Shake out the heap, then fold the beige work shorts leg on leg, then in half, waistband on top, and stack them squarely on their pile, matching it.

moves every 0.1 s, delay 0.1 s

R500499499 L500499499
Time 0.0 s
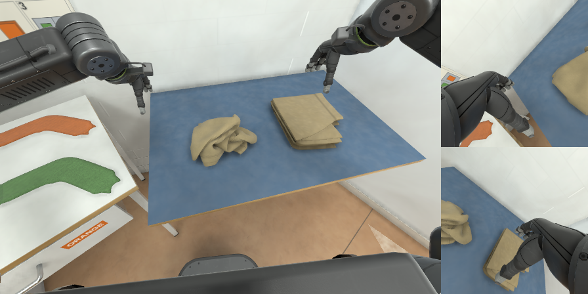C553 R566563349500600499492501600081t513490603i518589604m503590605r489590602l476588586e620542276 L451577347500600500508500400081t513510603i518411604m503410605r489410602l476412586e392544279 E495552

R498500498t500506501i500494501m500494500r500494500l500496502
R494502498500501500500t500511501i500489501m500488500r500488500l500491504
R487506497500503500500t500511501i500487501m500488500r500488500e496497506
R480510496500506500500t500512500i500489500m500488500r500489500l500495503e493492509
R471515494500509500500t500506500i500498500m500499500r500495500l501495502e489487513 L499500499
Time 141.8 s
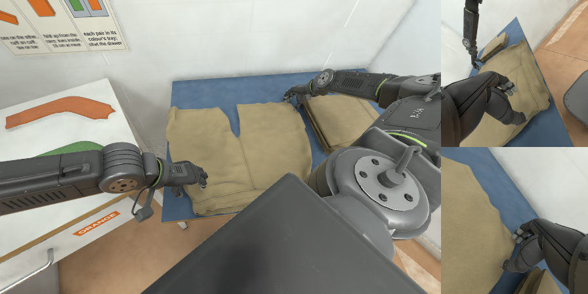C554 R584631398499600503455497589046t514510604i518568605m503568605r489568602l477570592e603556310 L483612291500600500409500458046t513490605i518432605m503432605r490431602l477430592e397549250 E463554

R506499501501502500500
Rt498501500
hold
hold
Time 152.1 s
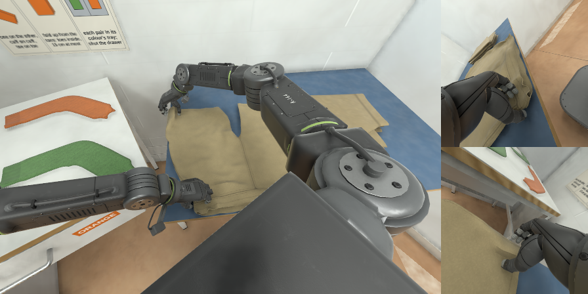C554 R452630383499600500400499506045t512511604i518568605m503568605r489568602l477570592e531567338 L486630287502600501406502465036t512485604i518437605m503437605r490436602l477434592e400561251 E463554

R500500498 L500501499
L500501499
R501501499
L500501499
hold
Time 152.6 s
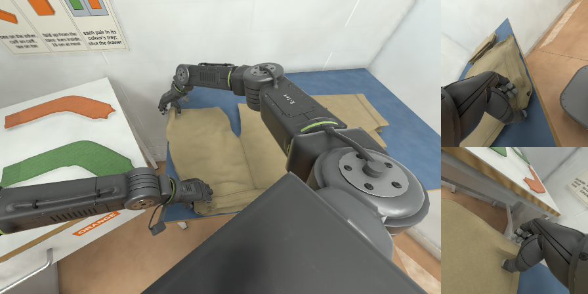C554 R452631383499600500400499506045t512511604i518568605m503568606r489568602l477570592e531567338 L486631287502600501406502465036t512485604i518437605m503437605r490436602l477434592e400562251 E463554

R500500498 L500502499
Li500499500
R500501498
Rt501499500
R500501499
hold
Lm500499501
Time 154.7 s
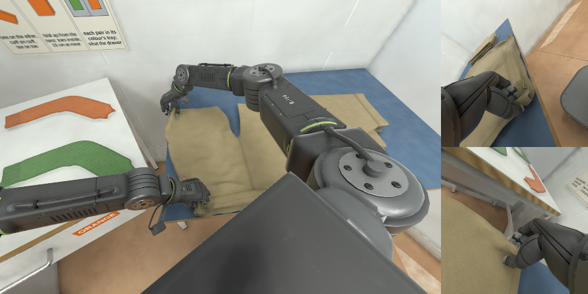C554 R452631383500600500400500506021t512518605i518552606m503551606r489551602l477560592e530567338 L486631287502600501406502465013t512474605i518448606m503450606r490452602l477448592e400562251 E463554

R500501498t500508499i500494499m500494499r500494500l500495500 L499502499t500494499i500507499m500507499r500505500l500506500
Rt501508499i500493499m500494499r500494500l500494500 Lt500493499i500507499m500507499r500506500l500506500
Rt501508499i500494499m500494499r500494499l500494500 Li500507499m500503499r500506500l500506500
Ri500495500m500495500r500494499l501494500 Lt501497499i500506499m500501499
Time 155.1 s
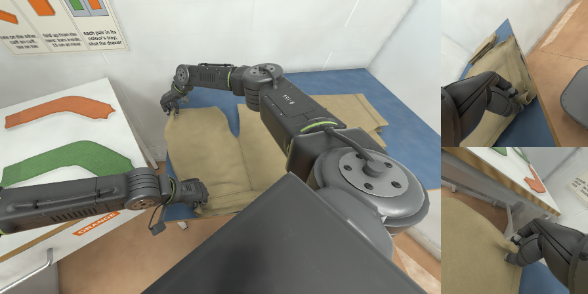C554 R452631383500600500400500506008t512524605i518545605m503544605r489544603l476554592e530567339 L486631287502600501406502465005t512472605i518453606m503455606r489457603l477455592e400562251 E463554

Rt500507500i500495499m500495500l501493500 L499501499i500507498r500503499
Rt500502500i500495499l501494499 Lt502479492i498510495m501506497
R500501499t501513497i499494498m501496498l500492499 L499502499t505463482i497518491m501511495
R500501499t504531487i498485493m502491495 Lt508454469i497523486m501514492
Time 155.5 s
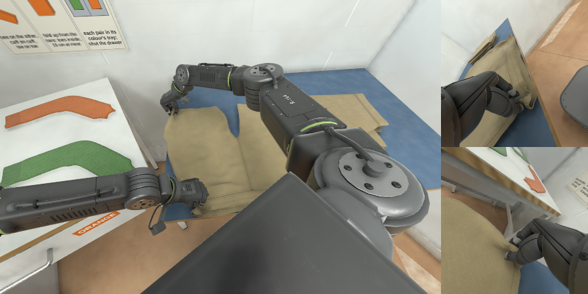C554 R452631383500600500400500506004t512525606i518542605m503540607r489538602l477546592e530567339 L486631287502600501406502465002t512472605i518458605m503456605r489461603l477460592e400562252 E463554

Rt507544474i497478487m502487491 Lt508456470
Rt508545470i497476485m503486491
Rt508544471
Ri497475485
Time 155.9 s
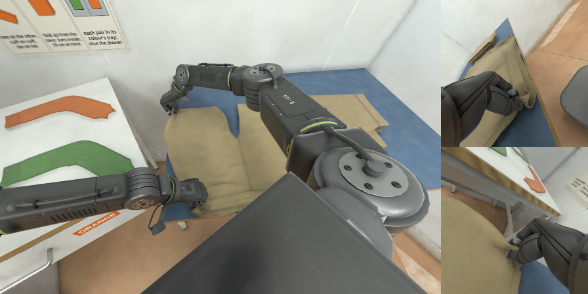C554 R452631383500600500400499506000t512529605i518541605m503540606r489538602l476540591e530567339 L486631287502600501406502465000t512469605i518457605m504456605r489461603l477460592e400562251 E463554

hold
Lt508456470
Rt508544471
hold
L500502499
hold
hold
hold
R500502499
hold
R500501498
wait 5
R501499499
R501497499 L500500499
R502492499 L501498499
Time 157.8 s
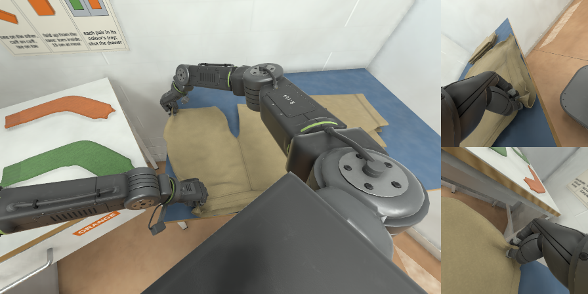C554 R452630383499600500400499506000t512529604i518541605m503540606r489538602l476540591e530567339 L486631288502600501406502465000t512469605i518457605m504456605r489461603l477460592e400562251 E463554

R503487499i496474484 L501495499
R504481500 L502492498
R505476499 L502489498i497525486
R507472499500500499500 L503486499500501500500
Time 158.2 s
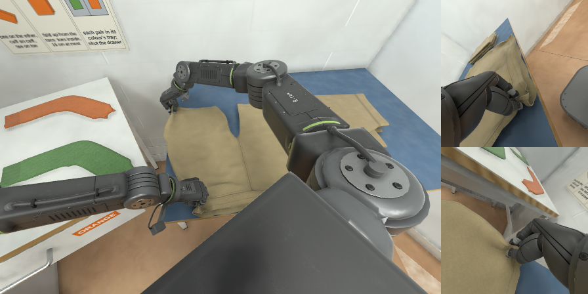C554 R452628383499600500400499506000t513530604i518541605m502540606r489539602l476540591e533565339 L486630287501600501406502465000t512469605i518457605m504456605r489461602l477460592e400561251 E463554

R509468500 L503484499m501515492
R511468500e512482502 L504484499
R512468500500500501500e513484503 L505484499500501500500
R514469500e515486502 L506484500500502500500i497526485
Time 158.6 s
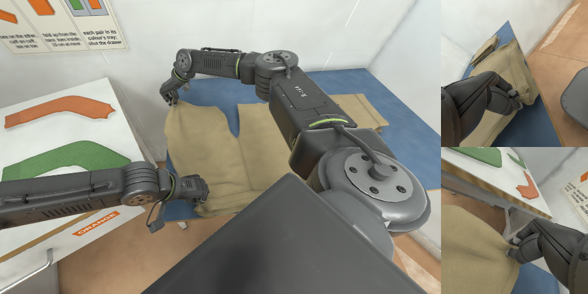C554 R455617383500600500400500506000t513530604i518541605m503540606r489539602l476540591e537560340 L487625287502600500406502466000t512468604i518456606m502456606r489461602l477460592e400558252 E463554

R516470500499500502500e517487501 L507485500
R517470500499499502500 L507485500500502500500
R518470500500499502500 L508485500500502500500
R520471500500499502500 L509485500500502500500
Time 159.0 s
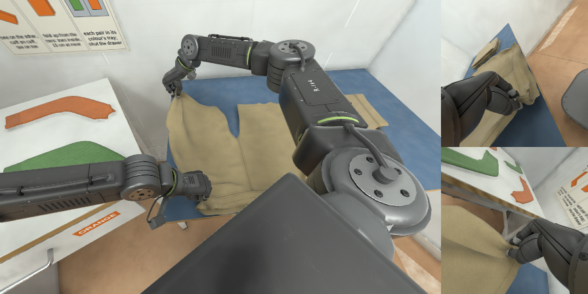C554 R461607384498600500400498506000t513530604i518541605m503540606r489539602l476540591e544555340 L490620288501600500405501468000t512469604i518456606m502456606r489462602l477460592e401555253 E463554

R522471500500499503500 L510485500500502500500
R524471500 L511485501500502500500
R525472500500499502500 L511485501500502501500
R527472500500499502500 L512485501500502501500
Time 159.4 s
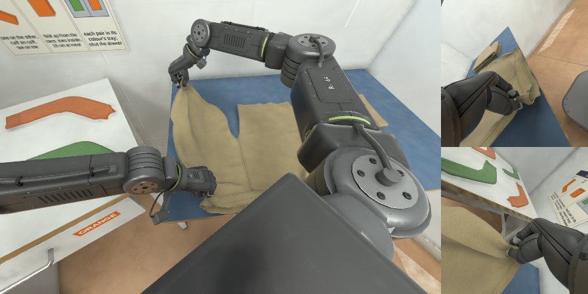C554 R467599384495600500400495505000t513530604i518541605m503540606r489539602l476540591e552552340 L493615288501600500405501470000t512469604i518456606m502456606r489462602l477460592e404552256 E463554

R528473500500499502500 L513485501500502500500
R527476500500499502500 L513486501500502500500
R525479500500499502500 L512488500500502500500
R521482500 L509490500500502500500
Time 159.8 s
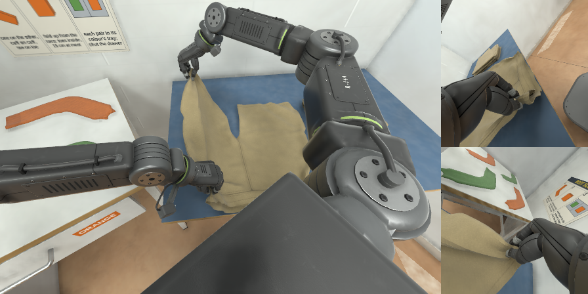C554 R477588385492600501400492503000t513530604i518541605m503540607r489539602l476540591e560550338 L497610289501600500404501473000t512469605i518456606m502456606r489462602l477460592e407549259 E463554

R518485500500499501500 L508492500
R513490499 L505494500
R508493499500500501500t507543471 L504496499
hold
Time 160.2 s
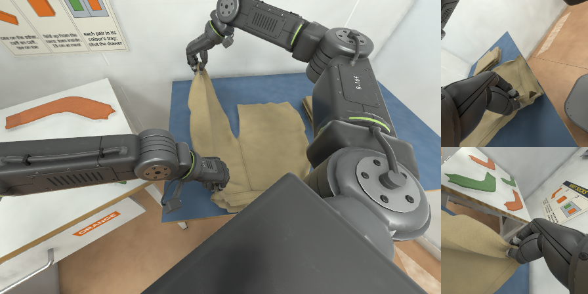C554 R484583385490600501400490502000t513530604i518541605m503540607r489539602l476540591e565549337 L500607290500600500403500474000t512469605i518456606m502456606r489462602l477460592e409548260 E463554

hold
R500499498
R500499498
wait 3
B498497500
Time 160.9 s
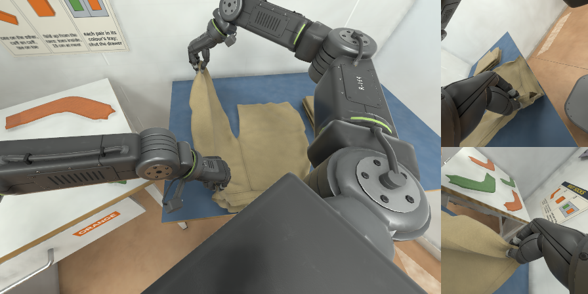C554 R485583385490599500401490503000t513530604i518541605m503540607r489539602l476540591e566549336 L501606290501600500403501474000t512469605i518456606m502456606r489462602l477460592e409548261 E463554

B493489500
B487477500
B481466500
B475457501
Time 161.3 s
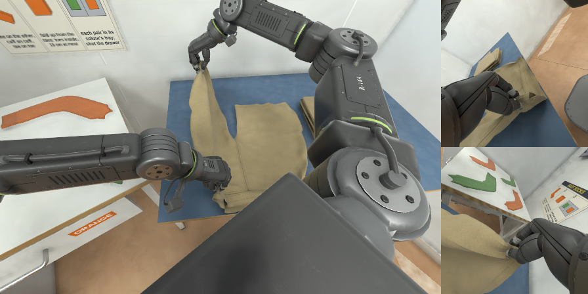C554 R486582385490600501401490503000t513530604i518541605m503540607r489539602l476540591e569549337 L502606290501600500403501474000t512469605i518456606m502456606r489462602l477460592e412548261 E463554

B471451501
B470448500
B470449500
B472452501
